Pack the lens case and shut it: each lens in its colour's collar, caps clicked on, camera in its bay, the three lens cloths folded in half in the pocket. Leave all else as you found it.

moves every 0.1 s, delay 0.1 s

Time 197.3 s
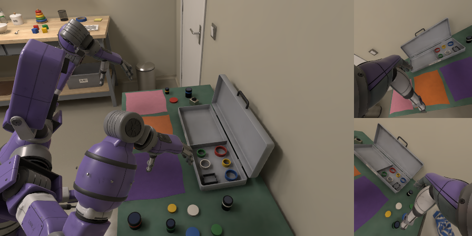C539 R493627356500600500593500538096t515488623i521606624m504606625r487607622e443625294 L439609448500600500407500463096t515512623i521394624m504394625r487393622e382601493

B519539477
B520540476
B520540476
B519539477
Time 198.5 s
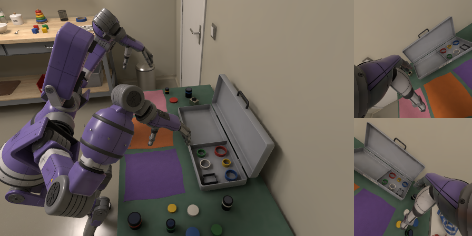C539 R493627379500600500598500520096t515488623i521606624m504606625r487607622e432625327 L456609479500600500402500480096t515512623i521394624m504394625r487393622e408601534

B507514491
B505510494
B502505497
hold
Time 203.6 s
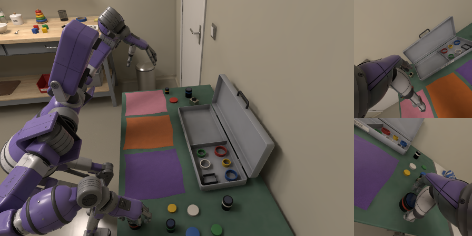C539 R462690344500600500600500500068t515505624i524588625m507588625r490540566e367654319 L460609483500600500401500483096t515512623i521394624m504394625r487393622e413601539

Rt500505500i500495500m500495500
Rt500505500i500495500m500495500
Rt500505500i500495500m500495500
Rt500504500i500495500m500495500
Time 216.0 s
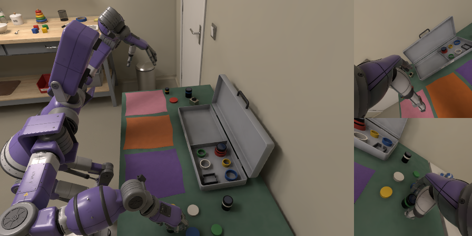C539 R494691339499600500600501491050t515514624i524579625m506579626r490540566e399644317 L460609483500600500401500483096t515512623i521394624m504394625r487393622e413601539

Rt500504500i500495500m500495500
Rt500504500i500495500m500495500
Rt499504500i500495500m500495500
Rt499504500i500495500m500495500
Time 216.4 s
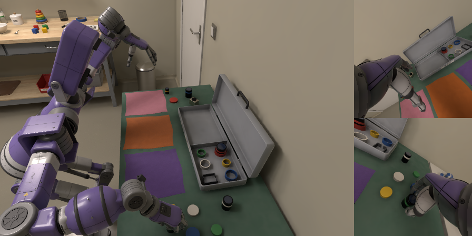C539 R494691339499600500600501491039t516519624i524573625m506573626r490540566e399644317 L460609483500600500401500483096t515512623i521394624m504394625r487393622e413601539

Rt500504500i500495500m500495500
Rt500505500i500495500m500495500
Rt500505500i500497500m500494500
Rt500501500i499499500m500499500
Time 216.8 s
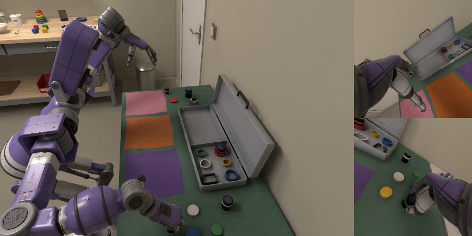C539 R494691339499600500600501491029t515523625i524568626m506567626r490540566e399644317 L460609483500600500401500483096t515512623i521394624m504394625r487393622e413601539

Rt501509498i499495499m500496498r500500499
Rt501517495i499491497m500493496r500500497
Rt502522493i498488496m500490495
Rt502521494i498489497r500500497
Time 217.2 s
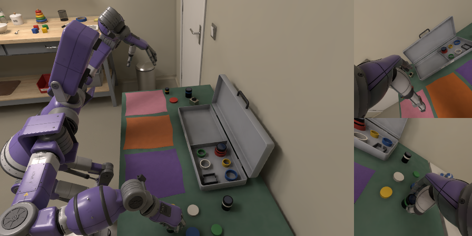C539 R494691339499600500600501491026t515525624i524567626m506566625r490540565e399644317 L460609483500600500401500483096t515512623i521394624m504394625r487393622e413601539

Rt502521494i498488497m499490497r500500497
hold
Rr500500497
hold
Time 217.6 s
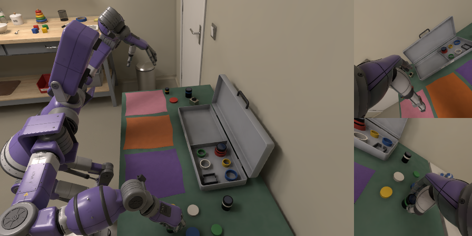C539 R494691339499600500600501491025t515525624i524566625m506565625r490540561e399644317 L460609483500600500401500483096t515512623i521394624m504394625r487393622e413601539

R500497500r500501497
R500487500e500502499
R501476502501500499500e502502499
R503465508t502522494r500501499
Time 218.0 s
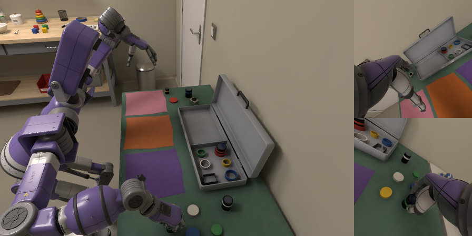C539 R494689339499600500600501491025t515525624i524566625m505565625r490541557e399644317 L460610483500600500401500483096t515512623i521394624m504394625r487393622e413601539

R506463516
R511474529500499500500
R516488540r500501499
R519497546500498500500e535493510
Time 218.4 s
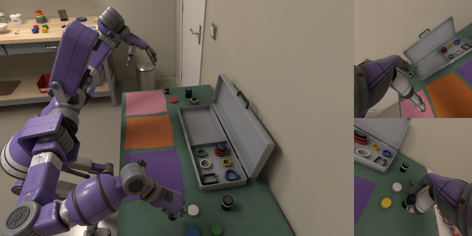C539 R497676345501600501600500491025t515526624i524566626m505565625r490542557e404643318 L459609483500600500401500483096t515512623i521394624m504394625r487393622e413601539

R519499547e536492512
R519499548500498500500e537491515 Le499498500
R518500546e537492516
R519499547500499500500
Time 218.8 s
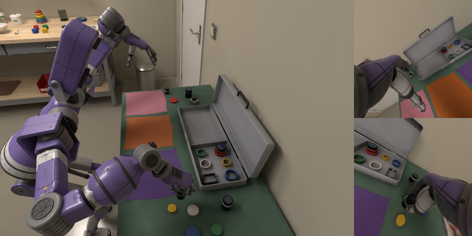C539 R505675367500600500600500494025t515526624i524566626m505565625r490543556e423639324 L460610483500600500401500483096t515512623i521394624m504394625r487393622e413601539

R519499547500499500500
R519499548500498499500
R519499547
R519499546500499500500
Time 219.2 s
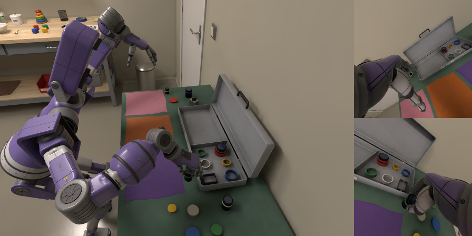C539 R512675384500600500600500495025t515526624i524566626m505565625r490543556e434637331 L460609483500600500401500483096t515512623i521394624m504394625r487393622e413601539

R519499547501498500500e532492532
R519499547
R518498546500499499500
R518499548500499499500
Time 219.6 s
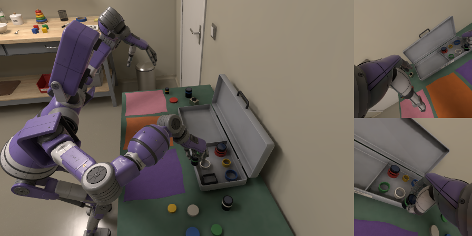C539 R520675403500600501600500497025t515526624i524566626m505565625r490543556e447635344 L460610483500600500401500483096t515512623i521394624m504394625r487393622e413601539

R518500545500498500500
R515507539
R512515529
R506521516500500499500
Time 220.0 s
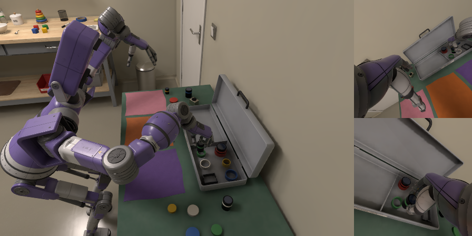C539 R527675421499600500600501499025t515526624i524566626m505565625r490543556e457634360 L460609483500600500401500483096t515512623i521394624m504394625r487393622e413601539

R502520506
R500513500
hold
hold
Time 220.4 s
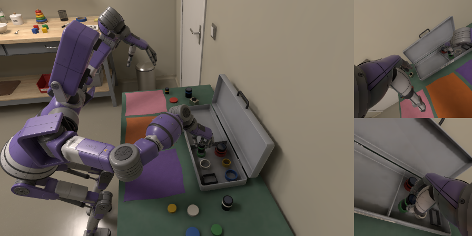C539 R529683425500600500600500499025t515526624i524566626m505565625r490543556e459637363 L460609483500600500401500483096t515512623i521394624m504394625r487393622e413601539

hold
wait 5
R500501499
R500502498
R500504498
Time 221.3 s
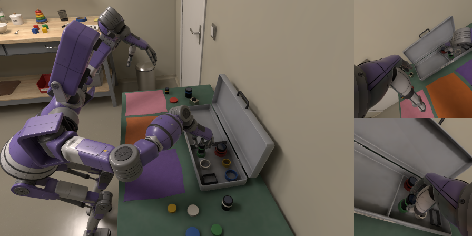C539 R529683425500600500600500499025t515526624i524566626m505565625r490543556e459638363 L460609483500600500401500483096t515512623i521394624m504394625r487393622e413601539

R500505499
R499505500
R499505500
R500505500
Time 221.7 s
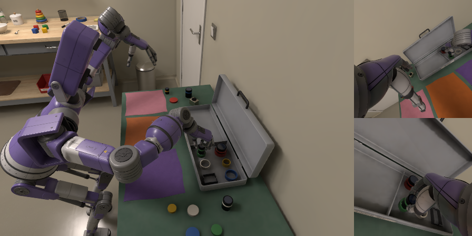C539 R529685424500600500600500499025t515526624i524566626m505565625r490543556e459639363 L460609483500600500401500483096t515512623i521394624m504394625r487393622e413601539

R500506500
R500505500
R500505500
R500505500
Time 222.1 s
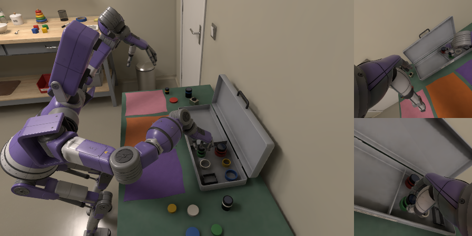C539 R529687424500600500600500499025t515526624i524566626m505565625r490543556e459640363 L460609483500600500401500483096t515512623i521394624m504394625r487393622e413601539

R500505500
R500504500
hold
hold
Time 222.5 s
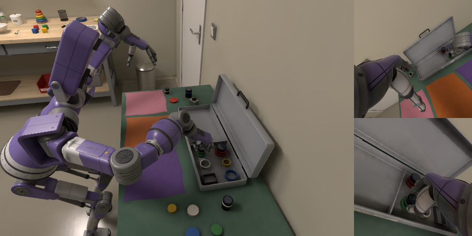C539 R529689424500600500600500499025t514526624i524566626m505565625r490543556e459640363 L459609483500600500401500483096t515512623i521394624m504394625r487393622e413601539

Rt501512497i499493498m500495498
Rt500501500i500499500m500499500
Rt500499500i500501500m500501500
Rt500499500i500502500m500501500
Rt500498500i500502500m500502500
R500501500t500498500i500502500m500503500
Rt500493500i500507500m500509500r500499503
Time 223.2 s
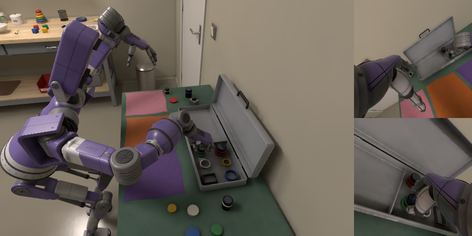C539 R529689424500600500600500499030t514523624i524569626m505568626r490543556e459640363 L460610483500600500401500483096t515512623i521394624m504394625r487393622e413601539

Rt501490500i500511500m500512500r500499505
Rt501492500m501510500r500499505
Rr500499506
Rt500499500r500499505
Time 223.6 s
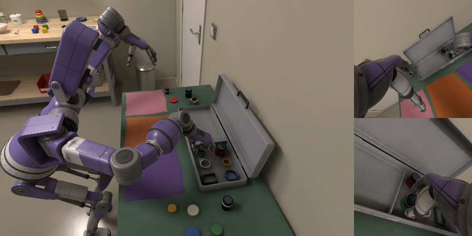C539 R529689424500600500600500499051t515514624i524580626m506580626r490541561e459640363 L460609483500600500401500483096t515512623i521394624m504394625r487393622e413601539

Rr500499504
hold
hold
R500488500
R500477498
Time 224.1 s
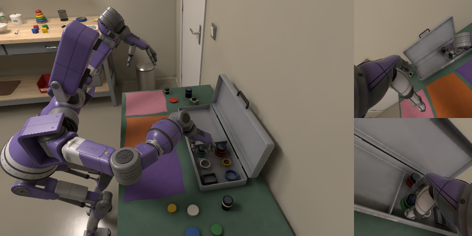C539 R529689424500600500600500499052t515513624i524580626m506581626r490540566e459640363 L460609483500600500401500483096t515512623i521394624m504394625r487393622e413601539

R503468490500501500500
R506470479500503500500
R511479466500504500500
R513492457500505500500e490494482
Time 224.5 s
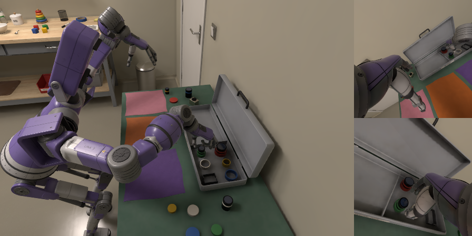C539 R530678420501600500600500497052t515513624i524580626m506581626r490540566e458636361 L459609483500600500401500483096t515512623i521394624m504394625r487393622e413601539

R514499453500505500500e490497482
R514499454500505500500e490500483
R514500453500506500500
R514500452500506500500
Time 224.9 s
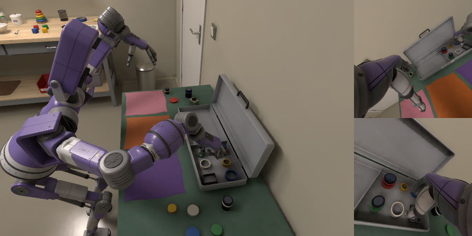C539 R535676402500600501600500491052t515513624i524580626m506581626r490540566e454635354 L459609483500600500401500483096t515512623i521394624m504394625r487393622e413601540

R514498453500506500500
R514499453500505500500
R514499454500505500500
R514500452499506500500
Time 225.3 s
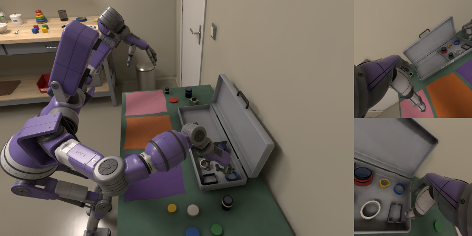C539 R541676383500600501599500483052t515513624i524580626m506581626r490540566e451636350 L459609483500600500401500483096t515512623i521394624m504394625r487393622e413601539

R514502454499506499500
R513506458500505499500
R509518469500504500500
R505529483
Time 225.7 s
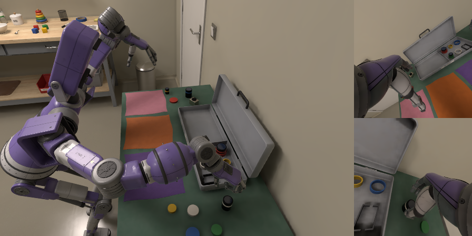C539 R547677364500600501597500475052t515513624i524580626m506581626r490540566e451637348 L459609483500600500401500483096t515512623i521394624m504394625r487393622e413601539

R502531494
R500524498
R500514500
hold
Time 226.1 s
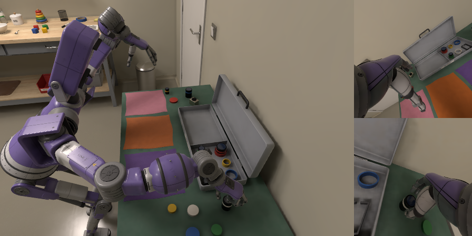C539 R548688360500600500596500474052t515513624i524580626m506581626r490540566e451642348 L460610483500600500401500483096t515512623i521394624m504394625r487393622e413601539

hold
hold
Rt500505500i500494500m500494500
hold
Rt500505500i500494500m500494500
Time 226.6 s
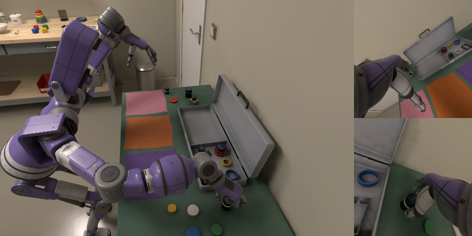C539 R548689360500600500596500474050t515514625i524579626m506579626r490540566e451642348 L460609483500600500401500483096t515512623i521394624m504394625r487393622e413601539

Rt500504500i500493500m500494500
Rt500504500i500494500m500494500
Rt500504500i500493500m500494500
Rt500505500i499498500m500494500
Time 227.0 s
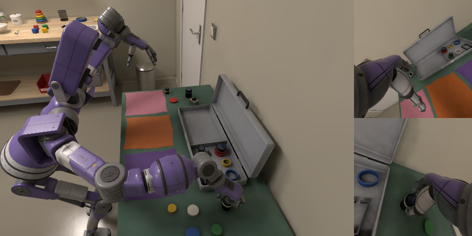C539 R548689360500600500596500474035t515520625i524570626m506571626r490540566e451642348 L460609483500600500401500483096t515512623i521394624m504394625r487393622e413601539

Rt500504499i499496499m500498499
Rt501512497i499493498m500495497r500500498
Rt502520495i499489497m499491496r500500497
Rt502522494i498488496m499490496r500500497
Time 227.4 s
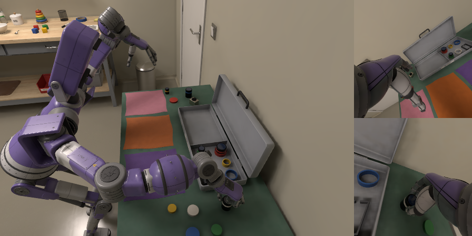C539 R548689360500600500596500474032t515521624i524568626m506569625r490540565e451642348 L460610483500600500401500483096t515512623i521394624m504394625r487393622e413601539

Rt502522495i498488497m500489497r500500497
Rr500500497
Rm500490497r500500497
Rr500500497
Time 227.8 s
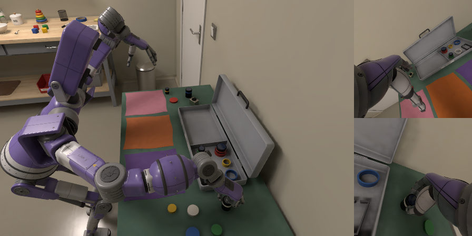C539 R548689360500600500596500474030t515522624i524568626m506568625r490540561e451642348 L460609483500600500401500483096t515512623i521394624m504394625r487393622e413601539

R500494500
R500482500r500501498
R499468503
R497458508500499499500
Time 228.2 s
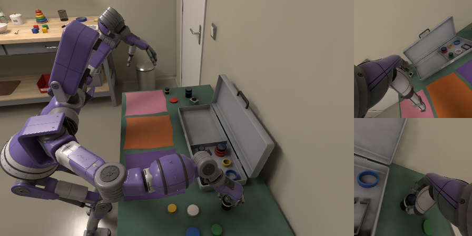C539 R548686360500600500596500474030t515522624i524568626m506568626r490541558e451641348 L460610483500600500401500483096t515512623i521394624m504394625r487393622e413601539

R493463520500497500500t501522494r500501499
R488478534500494500500
R485492545500493500500e499492499
R484498548500492500500r500501499
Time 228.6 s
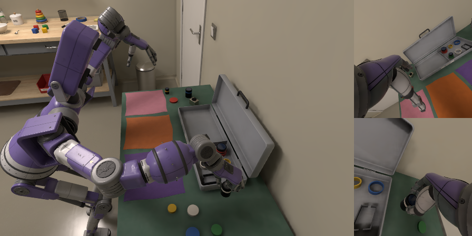C539 R545673367500600500597500478030t515522624i524568626m506568626r490542557e451636348 L459609483500600500401500483096t515512623i521394624m504394625r487393622e413601539

R484498549500492501500
R483500549500492501500
R484499549500492500500
R483499550501492500500
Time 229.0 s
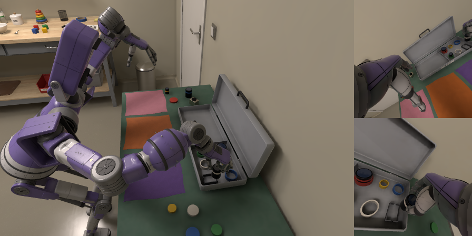C539 R539672387500600500599500488030t514522624i524568626m506568626r490543556e451634349 L460610483500600500401500483096t515512623i521394624m504394625r487393622e413601539

R485503544501493500500
R488512535500495501500
R493520523500497501500
R497523511
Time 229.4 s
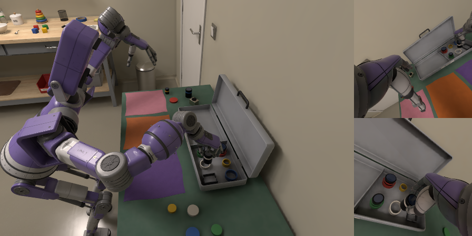C539 R533674405501600500600499498030t514522624i524568626m506568626r490543556e453635353 L459609483500600500401500483096t515512623i521394624m504394625r487393622e413601539

R499517502
R499509499
R500502499
R500500500500499500500
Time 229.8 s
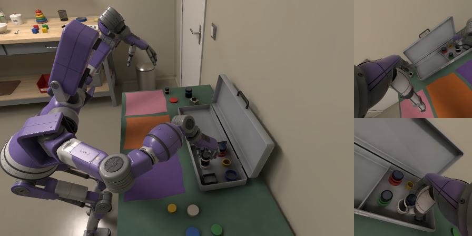C539 R532681408500600500600500499030t514522624i524568626m506568626r490543556e454638353 L460609483500600500401500483096t515512623i521394624m504394625r487393622e413601539

hold
hold
hold
R501501500
R501503501
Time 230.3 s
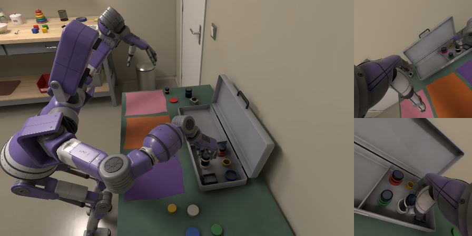C539 R532681408500600500600500500030t514522624i524568626m506568626r490543556e454638353 L460609483500600500401500483096t515512623i521394624m504394625r487393622e413601539

R500505501
R500505501
R500505500
R500505500
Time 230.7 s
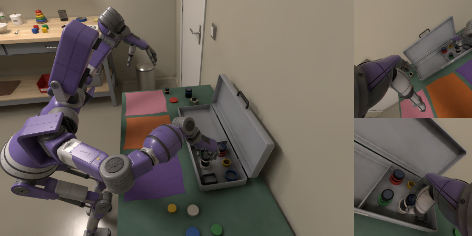C539 R532683408500600500600500500030t514522624i524568626m506568626r490543556e454639353 L460609483500600500401500483096t515512623i521394624m504394625r487393622e413601539

R500505500
R500504500
R500504500
R500505500
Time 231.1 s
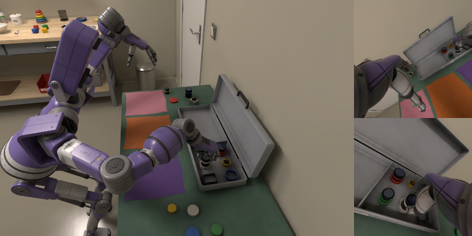C539 R532685408500600500600500500030t514522624i524568626m506568626r490543556e454639353 L460609483500600500401500483096t515512623i521394624m504394625r487393622e413601539

R500505500
R500504500
R500502500
hold
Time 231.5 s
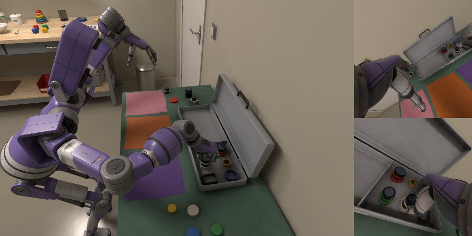C539 R532687408500600500600500500030t514522624i524568626m506568626r490543556e454640353 L460609483500600500401500483096t515512623i521394624m504394625r487393622e413601539

hold
R500501500t501511498i499494499m500495498
Rt499500500i500499500m500499500
Rt500499500i500501500m500501500
Rt500499500i500502500m500502500
Rt500499500i500502500m500502500
Rt500498500i500503500m500503500
Rt500492500i500509500m500508500r500499504
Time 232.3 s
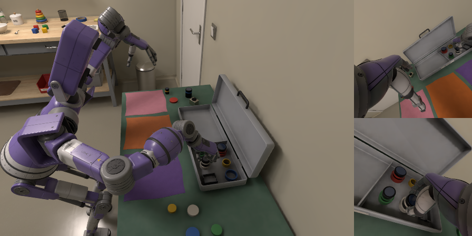C539 R532687408500600500600500500036t514520624i524570626m506571626r490543556e454640353 L460610483500600500401500483096t515512623i521394624m504394625r487393622e413601539

Rt501489500i500513500m500512500r500498506
Rt501493500r500497507
Rr500499505
Rr500500504
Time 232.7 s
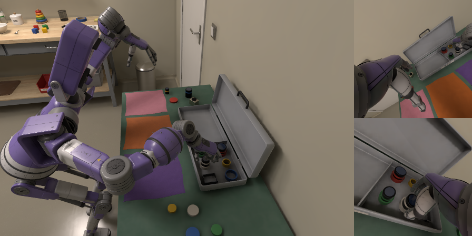C539 R532687408500600500600500500057t515510625i524583626m506582626r490540563e454640353 L460609483500600500401500483096t515512623i521394624m504394625r487393622e413601539

hold
hold
hold
R500488500
R499475499
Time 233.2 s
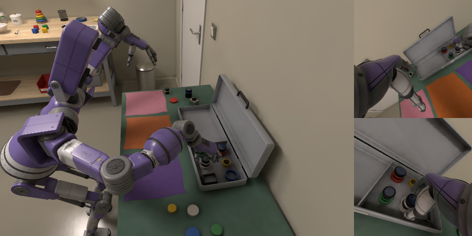C539 R532687408500600500600500500058t515510624i524584626m506583626r490541566e454640353 L460609483500600500401500483096t515512623i521394624m504394625r487393622e413601539

R494462495500499500500e495483494
R488461489500497500500e490483487
R478467479500495500500e482486476
R471474471500493500500
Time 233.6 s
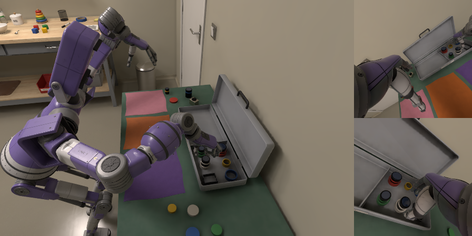C539 R530675406500600500600500501058t515510625i524584626m506583626r490541566e452635351 L460610483500600500401500483096t515512623i521394624m504394625r487393622e413602539

R466481467500492500500
R466484468500491501500
R472487474500493501500
R481492482500495501500
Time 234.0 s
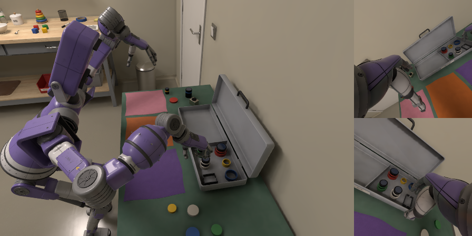C539 R517665394501600500599499512058t515510625i524584626m506583626r490541566e441633337 L459610483500600500401500483096t515512623i521394624m504394625r487393622e413601539

R490496490
hold
hold
hold
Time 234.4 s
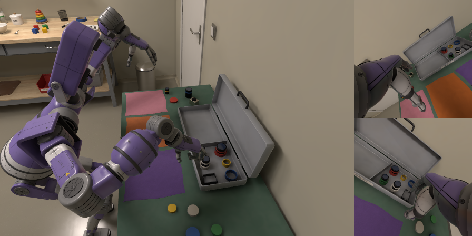C539 R512663389500600501599499517058t515510625i524584626m506583626r490541566e435634333 L460609483500600500401500483096t515512623i521394624m504394625r487393622e413601539

B503498495
B511492482
B522484464
B533477448
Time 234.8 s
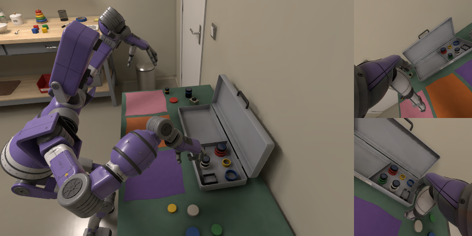C539 R512662386500600500599500515058t515510625i524584626m506583626r490541566e435634331 L461609481501600499401501485096t515512623i521394624m504394625r487393622e416601537

B539472438
B540471436
B535474443
B527480456
